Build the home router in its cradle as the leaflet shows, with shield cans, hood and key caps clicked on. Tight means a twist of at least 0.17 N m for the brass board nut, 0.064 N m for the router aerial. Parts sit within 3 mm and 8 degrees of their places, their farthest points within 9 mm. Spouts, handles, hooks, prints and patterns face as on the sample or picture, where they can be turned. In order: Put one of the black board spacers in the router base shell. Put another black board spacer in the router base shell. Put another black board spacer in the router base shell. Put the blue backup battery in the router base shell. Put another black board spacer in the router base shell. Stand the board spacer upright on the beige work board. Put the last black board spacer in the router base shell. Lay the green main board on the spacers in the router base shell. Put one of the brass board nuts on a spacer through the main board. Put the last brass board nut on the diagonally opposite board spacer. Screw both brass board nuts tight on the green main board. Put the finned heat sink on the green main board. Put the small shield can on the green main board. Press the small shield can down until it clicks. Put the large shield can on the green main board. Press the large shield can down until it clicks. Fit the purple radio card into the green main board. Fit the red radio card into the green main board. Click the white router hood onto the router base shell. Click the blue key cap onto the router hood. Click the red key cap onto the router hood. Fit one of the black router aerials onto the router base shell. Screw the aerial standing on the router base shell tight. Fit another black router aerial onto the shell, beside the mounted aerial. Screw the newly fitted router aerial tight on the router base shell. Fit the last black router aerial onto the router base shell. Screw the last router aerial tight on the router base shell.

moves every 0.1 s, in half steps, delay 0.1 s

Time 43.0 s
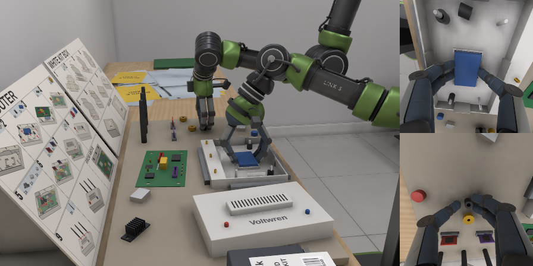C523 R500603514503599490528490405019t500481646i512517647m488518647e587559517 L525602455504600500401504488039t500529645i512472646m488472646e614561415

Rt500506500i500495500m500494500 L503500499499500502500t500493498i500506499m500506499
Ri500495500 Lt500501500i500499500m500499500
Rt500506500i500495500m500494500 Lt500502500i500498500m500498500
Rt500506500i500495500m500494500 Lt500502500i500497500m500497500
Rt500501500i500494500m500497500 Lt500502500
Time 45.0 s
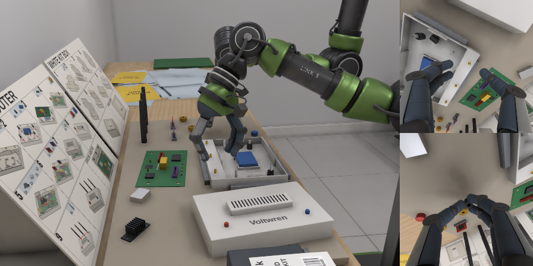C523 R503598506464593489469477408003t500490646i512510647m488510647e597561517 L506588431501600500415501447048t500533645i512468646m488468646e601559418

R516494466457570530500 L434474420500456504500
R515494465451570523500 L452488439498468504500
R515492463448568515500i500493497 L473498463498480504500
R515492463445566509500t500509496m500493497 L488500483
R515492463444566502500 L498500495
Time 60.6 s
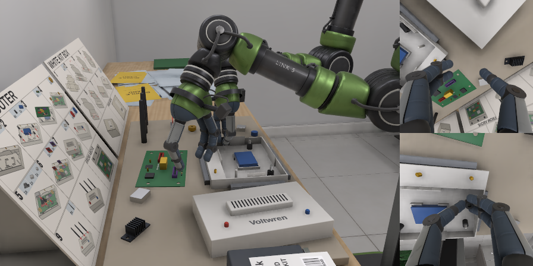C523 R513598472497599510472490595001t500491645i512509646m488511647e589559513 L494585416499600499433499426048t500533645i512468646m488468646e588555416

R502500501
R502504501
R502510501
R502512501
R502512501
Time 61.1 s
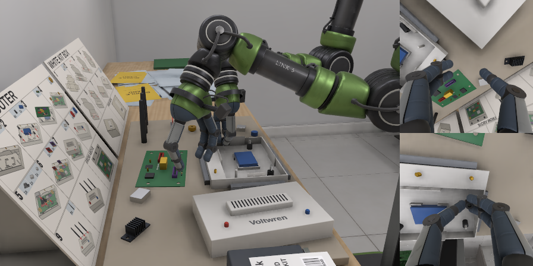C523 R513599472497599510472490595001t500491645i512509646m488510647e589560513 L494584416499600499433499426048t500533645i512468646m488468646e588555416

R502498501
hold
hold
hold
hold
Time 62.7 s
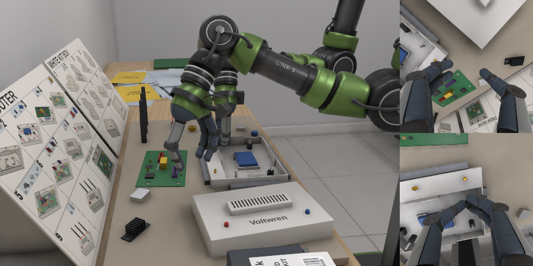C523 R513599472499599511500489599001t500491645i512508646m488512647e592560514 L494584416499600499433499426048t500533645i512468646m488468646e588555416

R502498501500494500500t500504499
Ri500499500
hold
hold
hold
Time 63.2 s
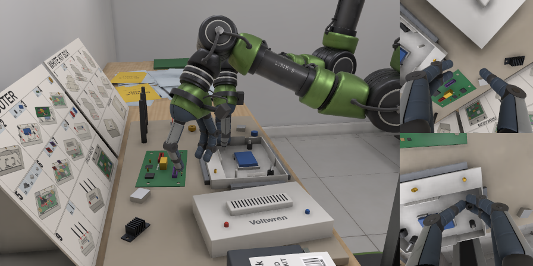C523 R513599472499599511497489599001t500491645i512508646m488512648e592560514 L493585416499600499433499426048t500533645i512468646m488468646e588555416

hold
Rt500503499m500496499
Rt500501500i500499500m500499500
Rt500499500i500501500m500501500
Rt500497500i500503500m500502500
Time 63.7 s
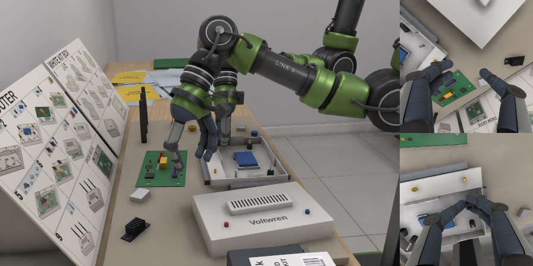C523 R513599472499599511497489599002t500490646i512507646m488513648e592560514 L494585416499600499433499426048t500533645i512468646m488468646e588555416

Rt500496500i500505500m500504500
Rt500495500i500507500m500504499
Rt500496500i500507501
Rm500501499
Ri500502500m500498499
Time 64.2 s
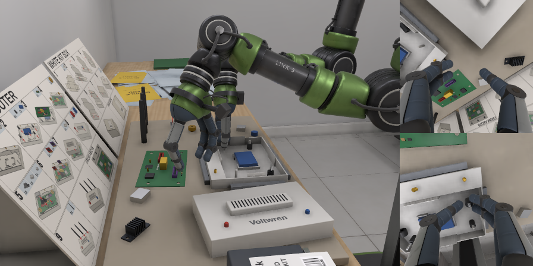C523 R512599472499599511497489599013t500485646i512514647m488517647e592560514 L493585416499600499433499426048t500533645i512468646m488468646e588555416

hold
Ri500499500
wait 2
R504480497500498500500t500493500i500507500m500506500 L498496486
R507464490497492501500t500484500i500515500m500515500 L494494471
R517458464491472500500t500478500i500522500m500522500 L488492450
R532468438485450499500t500481500i500519500m500519500 L485492439
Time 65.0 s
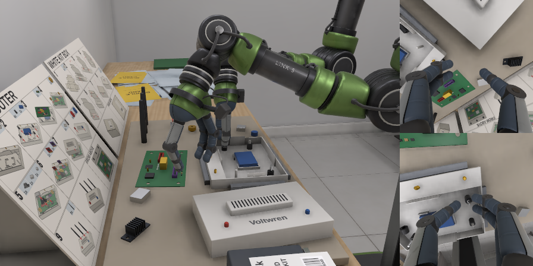C523 R513595471499600510495490599032t500474646i512524647m488524647e591560513 L493584413499600499433499426048t500533645i512468646m488468646e587555415

R542480416479434501500 L486498442
R548488405477426502500 L489504453
R549494402475422506500 L495506473
R550494400476422508500
R550494404477424511500i500501500
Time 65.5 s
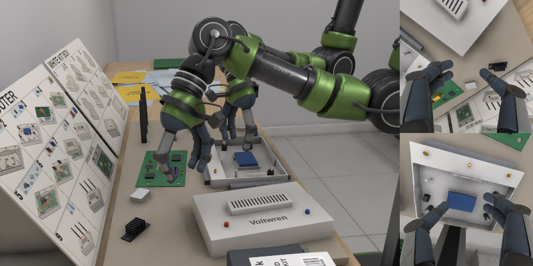C523 R522592452496600493447503585063t500459646i512539647m488539647e589559510 L490584403499600500433499426048t500533645i512468646m488468646e585554413

R547496411479430512500
R538504430481444511500
R527512449487460509500
R516510472493476505500
R508504488496490503500
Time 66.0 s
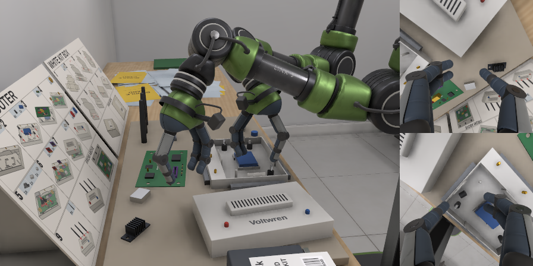C523 R530593436494597478416507553063t500459646i512540647m488539647e588558506 L490585403499600499433499426048t500533645i512468646m488468646e585554413

hold
hold
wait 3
L501500503
hold
hold
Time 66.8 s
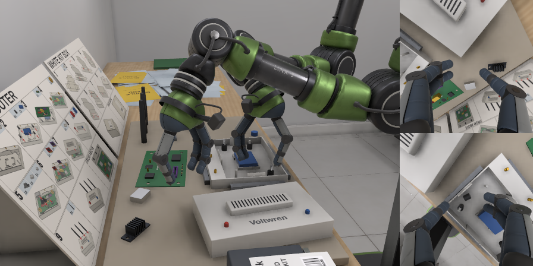C523 R531593435494597477414507551063t500459646i512540647m488539647e588558506 L490585403499600499433499426048t500533645i512468646m488468646e585554413

hold
Rt500497500i500503500m500494500
Rm500497501
Rm500493499
Rm500493499
Rm500493499
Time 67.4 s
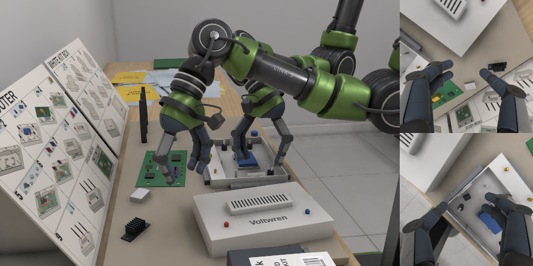C523 R531593435494597477414507551064t500457646i512542647m488534647e588558506 L490585404499600499433499426048t500533645i512468646m488468646e585554413

Rm500493499
Rm500493499
Rm500493499
Rm500493498
Rm500493498
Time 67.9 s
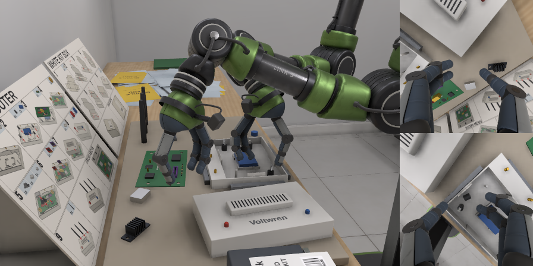C523 R531593435494597477414507551059t500456646i512542647m488524645e588558506 L490585404499600499433499426048t500533645i512468646m488468646e585554413

Rm500493498
Rm500494498
Rm500494498
Rm500494498
Rm500494498
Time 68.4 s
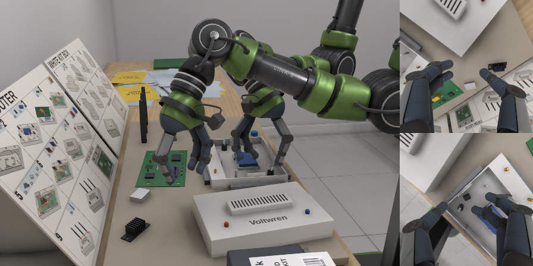C523 R531593435494597477414507551055t500456646i512542647m488515642e588558506 L490585404499600499433499426048t500533645i512468646m488468646e585554413

Rm500494497
Rm500494497
Rm500494497
Rm500494497
Rm500494497
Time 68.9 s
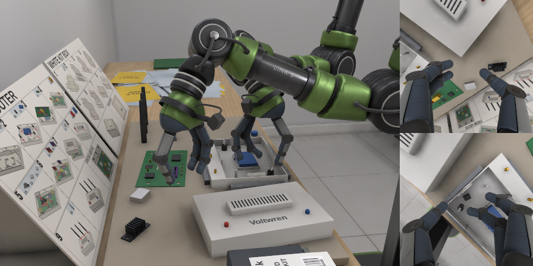C523 R531593435494597477414507551050t500456646i512542647m488505638e588558506 L490585404499600499433499426048t500533645i512468646m488468646e585554413

Rm500494497
Rm500494497
Rm500495497
Rm500495496
Rm500495496
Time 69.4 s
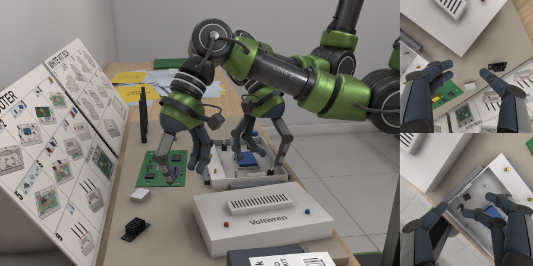C523 R531593435494597477414507551046t500456646i512542647m488498634e588558506 L490585404499600499433499426048t500533645i512468646m488468646e585554413

Rm500495496
Rm500495496
Rt500509500i500493500m500495496
Rt500507500i500495500m500495496
Rt500507500i500495500m500495495
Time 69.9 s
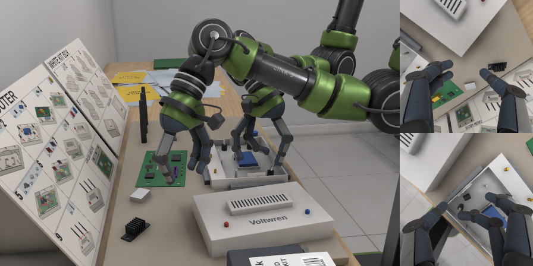C523 R531593435494597477414507551037t500460646i512539647m488490627e588558506 L490585404499600499433499426048t500533645i512468646m488468646e585554413

Rt500506501i500496501m500496496
Rt500506500i500496500m500496495
Rt500506500i500495500m500496495
Rt500507500i500495500m500496495
Rt500506500i500496500m500496495
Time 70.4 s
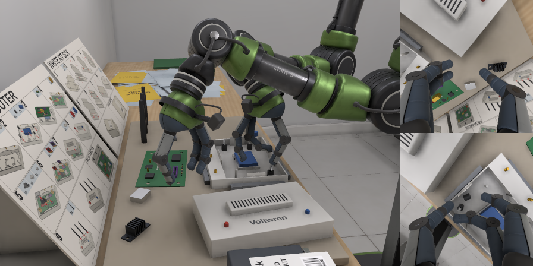C523 R531593435494597477414507551021t500470646i512533647m488483620e588558506 L490585404499600499433499426048t500533645i512468646m488468646e585554413

Rt500506500i500496500m500496495
Rt500506499i500496500m500496495
Rt500506499i500496500m500497495
Ri500496500
Rt500503500i500496500m500499497
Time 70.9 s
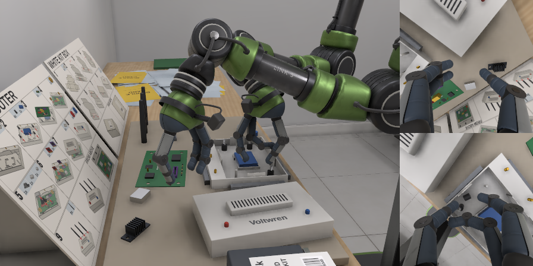C523 R531593435494597477414507551006t500479645i512527647m488478613e588558506 L490585404499600499433499426048t500533645i512468646m488468646e585554413

Ri500496500m500499497
R500502500i500496500m500499497
R500512500503498499500i500495500m500499497
R500524500506498501500i500495500m500499497
R502534501507498499500 L502498501
R502538501506498501500m500500497
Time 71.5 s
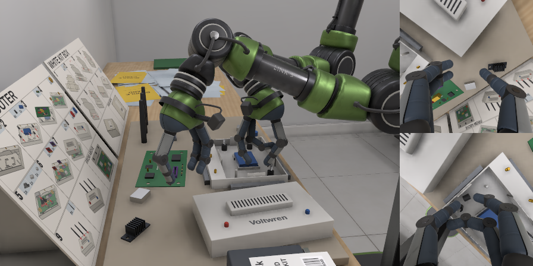C523 R530595435494598479414506550001t500481645i512520647m488478609e588558505 L490585404499600499433499426048t500533645i512468646m488468646e585554413

R502534501504498500500
R502528501m500500498
R502522501m500500498
R502518501m500500498
Rm500500498
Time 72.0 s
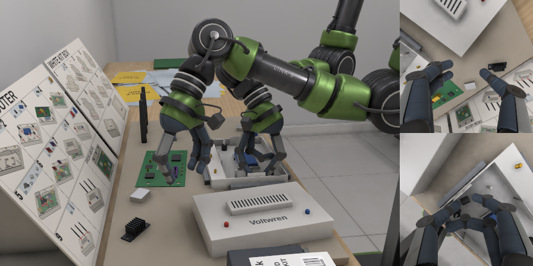C523 R530602435495598481413505550000t500481645i512518647m488477606e588558505 L490585404499600499433499426048t500533645i512468646m488468646e585554413

Rm500500498
R502502501m500500497
Ri500499499
Rm500500498
Rt500499501m500500498
R501500503m500500498
Rm500500498
Rt500498502m500500498
Rt500498501m500500498
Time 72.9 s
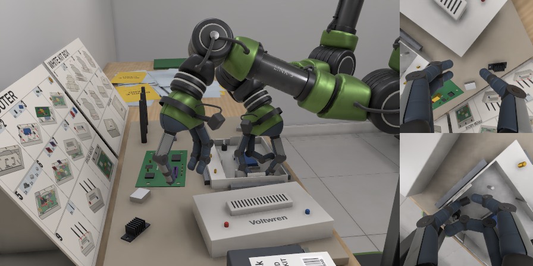C523 R530603435495598481413505550000t500481646i512517646m488478600e588558505 L490585404499600499433499426048t500533645i512468646m488468646e585554413

R502500501t500499500m500500498
Rt500499499
Rt500499499
Rt500500499i500501501
R502498501t500500499
Rt500499500i500496500
Rt500503501
Ri500495499
Ri500495499
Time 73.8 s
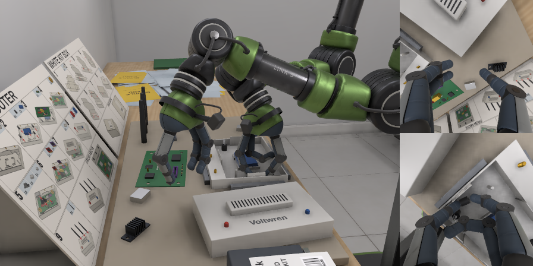C523 R530603435495598481413505550000t500482646i512514646m488478598e588558505 L490585404499600499433499426048t500533645i512468646m488468646e585554413

Rt500504501i500495499
hold
Rt500503501i500496499
Rt500505500i500495499
hold
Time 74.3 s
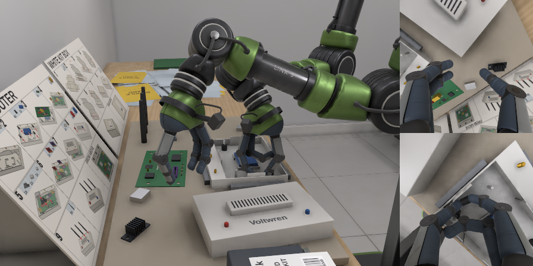C523 R530602435495598481413505550000t500484647i512512646m488478598e588558505 L490585404499600499433499426048t500533645i512468646m488468646e585554413

hold
hold
hold
hold
R502496501499500502500
R502488501496500505500
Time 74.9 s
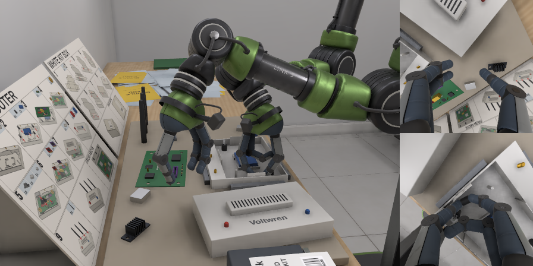C523 R530602435495598481413505550000t500485648i512512647m488478598e588558505 L490585404499600499433499426048t500533645i512468646m488468646e585554413

R504476502491500509500
R502466505487500514500
R501454516485494522500
R496448531485486531500
R492456549490476540500t500504500
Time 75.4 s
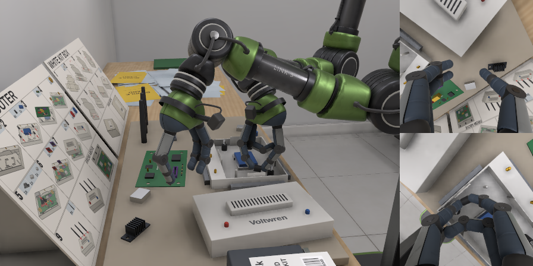C523 R530595437484595472412499547000t500485648i512512647m488478598e593560509 L490585404499600499433499426048t500533645i512468646m488468646e585554413

R487474565498470546500
R487490574505468549500
R486496575512470550500
R485496577518472551500
R483496576523474549500
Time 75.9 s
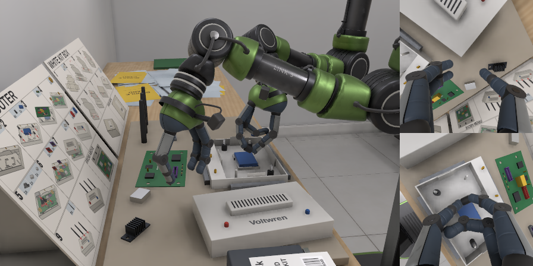C523 R526591452458585468410466526000t500485649i512512647m488478598e604562517 L490585404499600499433499426048t500533645i512468646m488468646e585554413

R483498578531474546500
R483498578537476542500
R483498576541478540500
R482498575543476536500
R483500574545474531500
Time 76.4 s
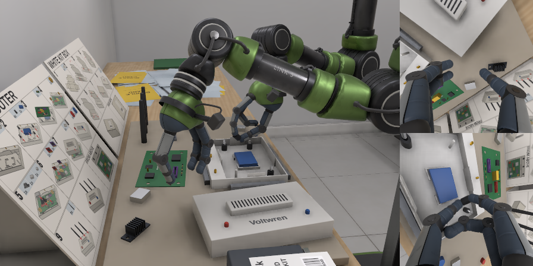C523 R521591469438575478423436497000t500485649i512512647m488478598e613562523 L490585404499600499433499426048t500533645i512468646m488468646e585554413

R483502574548470525500
R484502570550468520500
R482502569550466515500
R483502567549464508500
R482502569549464504500
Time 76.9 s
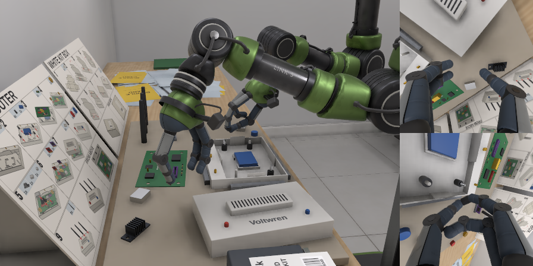C523 R517591484431571488439434455000t500485649i512512647m488478598e617561525 L490585404499600499433499426048t500533645i512468646m488468646e585554413

R483502567548462496500
R483502567546462491500
R482504567544460488500
R482508567541458484500
R482518565535458481500
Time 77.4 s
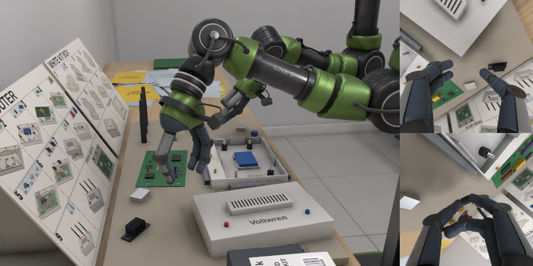C523 R512592499438578493455458421000t500485649i512512647m488478598e616562523 L490585404499600499433499426048t500533645i512468646m488468646e585554413

R484530561531460482500
R487540545522470482500
R494544526513480486500
R497532510504492491500
R501516503502498496500
